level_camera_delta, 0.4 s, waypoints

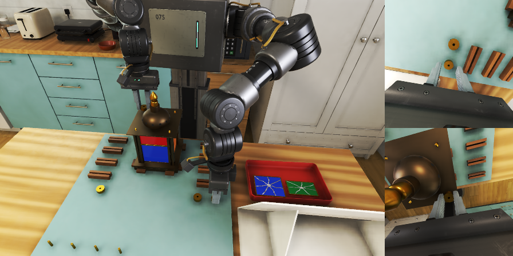R -159 416 634, 0 100 0, -100 0 8, 22. L 73 560 393, 0 100 0, 10 0 100, 36. Base. Camera 610, 0 63 78, 100 -1 0

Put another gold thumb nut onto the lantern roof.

R500500501500593500490 L500519500500500500464 B500500500
